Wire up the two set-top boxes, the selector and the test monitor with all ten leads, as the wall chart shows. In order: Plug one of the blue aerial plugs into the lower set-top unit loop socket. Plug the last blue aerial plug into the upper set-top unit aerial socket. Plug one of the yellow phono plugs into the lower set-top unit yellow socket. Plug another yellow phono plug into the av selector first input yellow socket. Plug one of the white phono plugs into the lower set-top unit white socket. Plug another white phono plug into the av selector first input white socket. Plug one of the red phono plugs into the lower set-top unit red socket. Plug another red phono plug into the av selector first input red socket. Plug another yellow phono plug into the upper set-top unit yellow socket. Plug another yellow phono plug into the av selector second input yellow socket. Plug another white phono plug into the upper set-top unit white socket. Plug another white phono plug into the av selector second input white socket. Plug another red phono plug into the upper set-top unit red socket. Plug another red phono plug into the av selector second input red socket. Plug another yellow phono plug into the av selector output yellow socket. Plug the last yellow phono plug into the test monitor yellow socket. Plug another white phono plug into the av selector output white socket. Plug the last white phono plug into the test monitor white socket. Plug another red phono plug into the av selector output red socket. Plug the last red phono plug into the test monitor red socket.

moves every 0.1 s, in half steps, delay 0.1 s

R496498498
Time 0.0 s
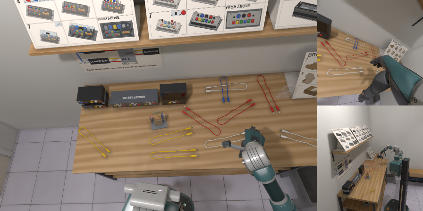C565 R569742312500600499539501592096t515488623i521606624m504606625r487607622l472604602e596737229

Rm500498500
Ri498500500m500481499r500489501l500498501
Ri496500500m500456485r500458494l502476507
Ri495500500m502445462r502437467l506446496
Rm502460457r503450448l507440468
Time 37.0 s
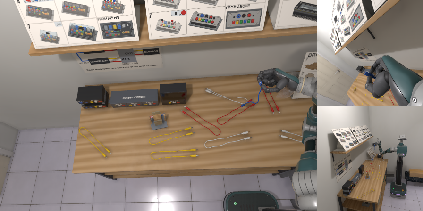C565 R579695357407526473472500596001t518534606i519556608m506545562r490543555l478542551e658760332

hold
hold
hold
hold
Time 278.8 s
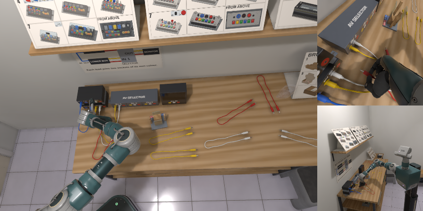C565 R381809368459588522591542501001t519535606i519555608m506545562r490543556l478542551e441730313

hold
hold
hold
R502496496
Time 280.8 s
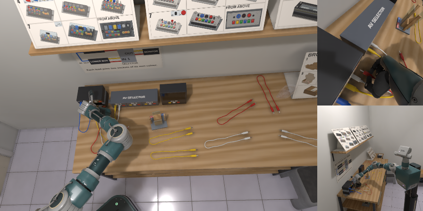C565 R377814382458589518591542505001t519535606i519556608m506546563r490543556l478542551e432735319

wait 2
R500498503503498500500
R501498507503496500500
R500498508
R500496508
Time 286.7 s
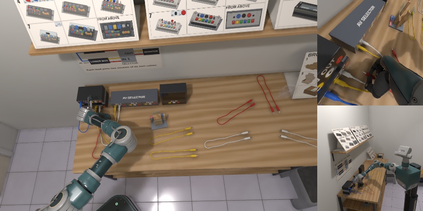C565 R378811372458588522591542503001t518534606i519556608m506546562r490543556l478542551e438732315

Rt500506498
hold
hold
R519494483500490497500
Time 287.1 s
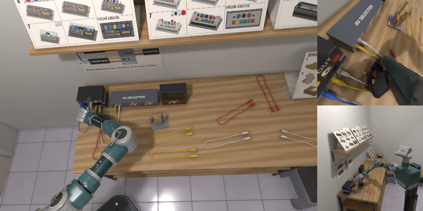C565 R378811372458588521591542503001t518535607i519556608m506546563r490543556l478542551e438732315

R544490466502480490500
R572486446504468483500
R590484433505458479500
R599482427507452478500
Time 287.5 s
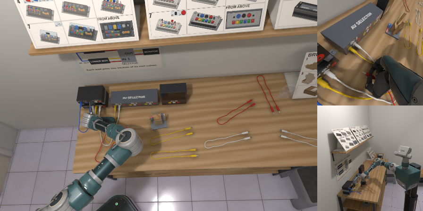C565 R392809361464592515592532524001t518535607i519556608m506546563r490543556l478542551e449723307

R600482426510452478500t501507497i502493496e562426428
R596484427511454479500t501508496i502492495
R593488430512456481500t501509495i502490494
R592500431514456482500t501511495i501489493
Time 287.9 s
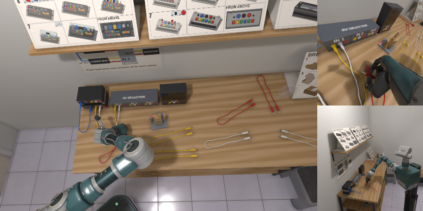C565 R413806346474596512581515556001t518535606i520556608m506546563r490543556l478542551e460706292

R586512437514458485500t501512494i501488492
R571528444512464486500
R555540456510472491500t502512493
R533542473507482493500i499488491
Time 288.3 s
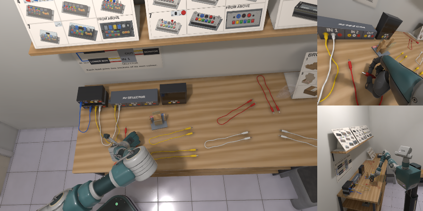C565 R428811335479597515565503576001t517535607i522555608m506546563r490543556l478542551e463698284

R513534488
R502524496501498499500
R500516500t502508496i500491494
R499508501t502505498i500494496m500500499
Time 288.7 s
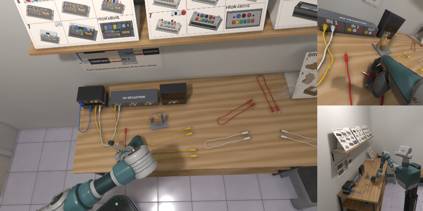C565 R430817333479597515562501579001t518535606i520556608m506546563r490543556l478542551e462701286

R499502499i500494496
hold
hold
hold
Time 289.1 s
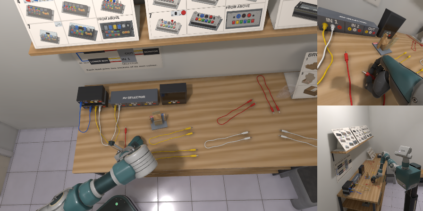C565 R430818333479597516562501578001t518535607i519556608m506546562r490543556l478542551e462702286

hold
R497500500
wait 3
R500500500
R500502500500498497500
R500506500
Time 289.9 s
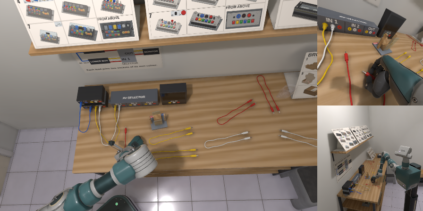C565 R430818334480597515562500579001t519535607i519556608m506546562r490543556l478542551e462702287

R497508500
R497508500
R499508499
R499508499
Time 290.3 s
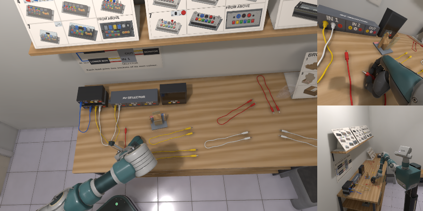C565 R430820334480597515561500579001t519535607i519556608m506546562r490543556l478542551e462704288

R499508499
R499498499t500508496i501493496m500499501
hold
hold
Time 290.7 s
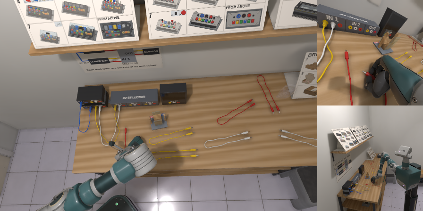C565 R430820334480597515561500579000t519535606i519556608m506545563r490543556l478542551e462704288

hold
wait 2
R499498499t500504498i501496498
Rt500501500i500499500
Rt500499500i500501500
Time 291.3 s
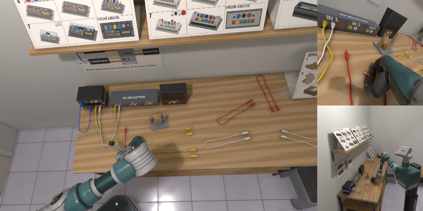C565 R430820334480597515561500579001t518535606i519556608m506545563r490543556l478542551e462704288

R499498499t500498500i500502500
Rt500497500i500502499
Rt500497501i499503500
Rt500494501i499508500m500499504r500499502l500499501
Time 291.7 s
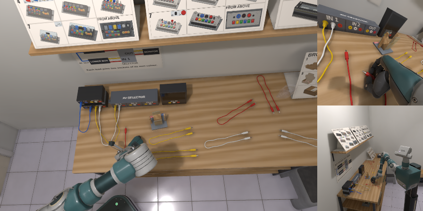C565 R430820334480597515561500579004t518532606i518558608m506545563r490543556l478542551e462703288

Rt499497500m500500506r500500504l500499503
Rm500500506r500499503l500499503
Rm500500506r500498506l501498506
Rm500499505l501499503
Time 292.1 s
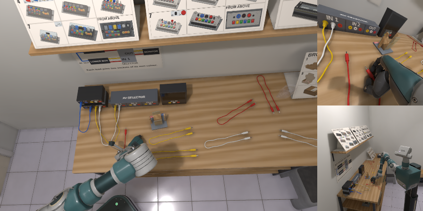C565 R430820334480597515561500579012t518528607i518566608m506544569r490542560l478540554e462703288

Rr500500503l500501503
Rm500500502r500500502l500500502
Rr500500502l501499502
Rl501499502
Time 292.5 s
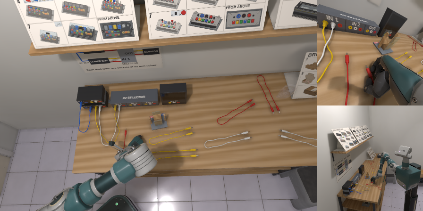C565 R430820334480597515561500579011t517528607i518566608m506543574r490541564l478540558e462703288

Rr500500501
R499496499t500503500i500496500
R499486499t500505500i500495500
R499472499i501495500
